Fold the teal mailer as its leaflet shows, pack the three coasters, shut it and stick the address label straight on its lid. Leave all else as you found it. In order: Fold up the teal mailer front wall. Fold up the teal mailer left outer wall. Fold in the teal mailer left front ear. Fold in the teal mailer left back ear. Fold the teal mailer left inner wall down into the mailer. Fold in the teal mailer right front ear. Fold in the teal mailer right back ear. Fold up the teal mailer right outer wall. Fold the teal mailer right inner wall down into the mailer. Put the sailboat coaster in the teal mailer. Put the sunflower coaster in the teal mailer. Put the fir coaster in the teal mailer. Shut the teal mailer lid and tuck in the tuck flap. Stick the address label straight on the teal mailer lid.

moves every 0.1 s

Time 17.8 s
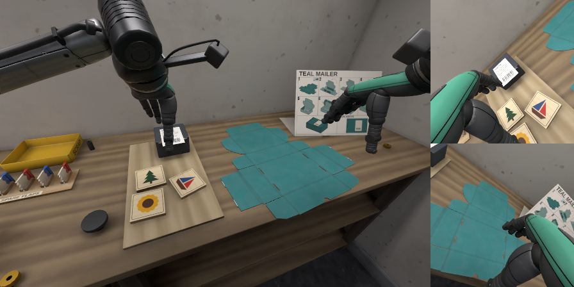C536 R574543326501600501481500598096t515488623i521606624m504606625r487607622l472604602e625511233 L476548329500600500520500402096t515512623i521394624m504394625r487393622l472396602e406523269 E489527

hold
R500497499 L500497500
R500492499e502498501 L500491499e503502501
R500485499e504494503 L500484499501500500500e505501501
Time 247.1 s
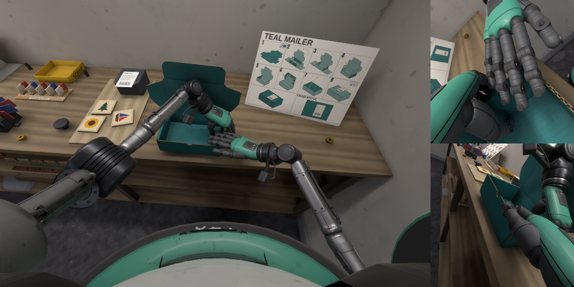C556 R513632324463593505426467559027t555604574i527641599m503650607r476636606l460623585e574598229 L505633352500600500402500518034t515476624i521425625m505430625r487430621l473428609e445574286 E499555

R509477495495503494500i500502498m501503496r497478515
R517473492498505490500m501503496r500485509e508497492
R530472487501507488500m500503496r501493504e513494482 Li500502500
R539476484503507488500m500503496r503505497e518491477 Li500504500
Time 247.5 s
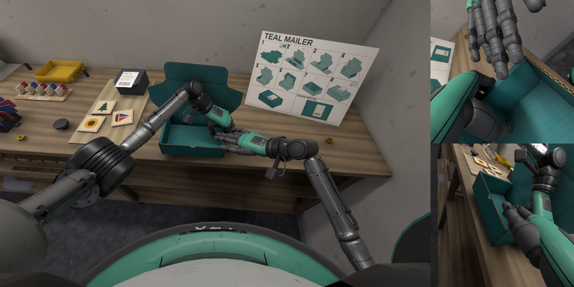C556 R523622320476597507427477564028t555604574i527643597m504651606r476619617l460623585e578596226 L505633352500600500402500518032t515477624i521429625m505430626r487430621l473428609e445574286 E499555

R528486487r504515490
R512495494500501497500r505520485 Li500501500
Rr504516487
Rt500501500r503510491
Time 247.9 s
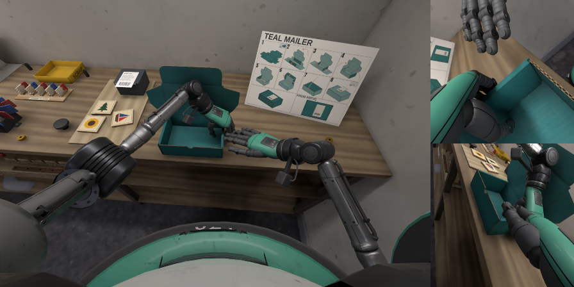C556 R528620318480598509428479566028t555604574i527643597m504650606r482641602l460623585e582594221 L505634352500600500402500518031t515477624i521430625m505430626r487430621l473428609e445574286 E499555

Rr501506494
hold
Rt503498501i499498501
Rt518482511i498490510m500497502r501498502
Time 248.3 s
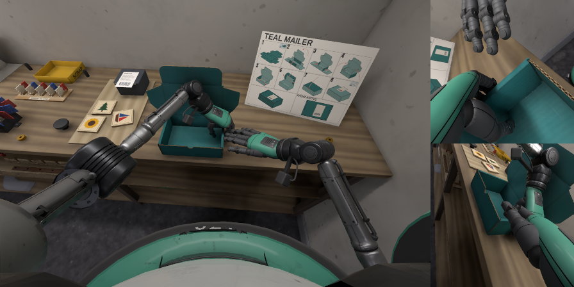C556 R528620318480598508428480566028t557603575i527642599m504650606r482645598l460623585e582594222 L504634352500600500402500518032t515477624i521430625m505430626r487430621l473428609e445574286 E499555

Rt522453529i496478519m500482512r502490510l502497504
Rt501425544i495470522m500467517r503480516l506491510
Rt459410540i496473517m500464513r504474518l510485515
Rt444428522m500478506r503474514l509485513
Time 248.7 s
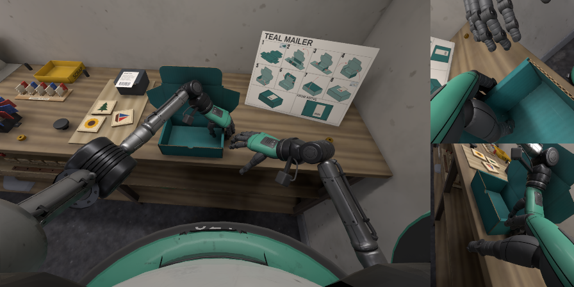C556 R528620318480598508427480566079t551518624i522611622m504614624r486621616l468612597e582594222 L505634352500600500402500518032t515477624i521430625m505430626r487430621l473428609e445574286 E499555

Ri499492503m500489502r502482508
Rt477482497m500495500r501490503
Rt490492498m500497500l501499501
hold
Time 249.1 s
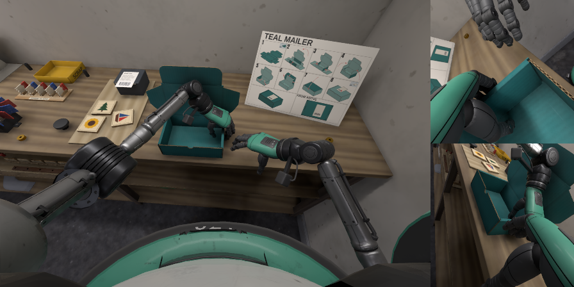C556 R528620318480598508427480566096t517489623i521605624m504607625r487607621l471603603e582594222 L505634352500600500402500518032t515477624i521430625m505430626r487430621l473428609e445574286 E499555

Rt497500500i500498501m500499500r500499500l501500500 Lt500501500i500499500m499499500r500499500l499499500
R507494502499504499500t499511501i500489501m500493500r500493500l501494503 L501493498t500506500i500493500m499494500r500493500l499493500
R519486506496510496500i500484501m500488500r500488500l501492504 L502481495500499500500t500510500i500490500m500490500r500489500l500490500
R528480509494513495500t500513500i500487500m500488500r500487500 L501469493500495500500r500491500
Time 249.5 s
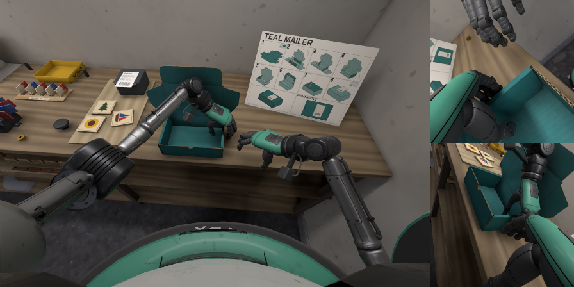C556 R533616319484598507433484573081t516498624i521592625m504598625r487597621l472597606e582594222 L505629350500600500401500517046t515483624i521423625m504422626r487422621l472420609e443574286 E499555

R531478509493514494500t500512500i500489500m500488500r500487500l500494503 L499460491500491500500t500501500i500499500m500499500r500499500l500499500
R531478509493515494500t500513500i500487500m500488500r500487500l500493503 L498462489500489500500t500503500i500498500m500498500r500498500l500498500
R530478509494515494500t500507500i500494500m500488500r500487500l500492502 L497470489500489500500t500508500i500492500m500493500r500493500l500493500
R530478509494514494500t500506500i500495500m500489500r500495500l500489501e503500520 L495481489499491500500t500514500i500486500m500486500r500487500l500490499
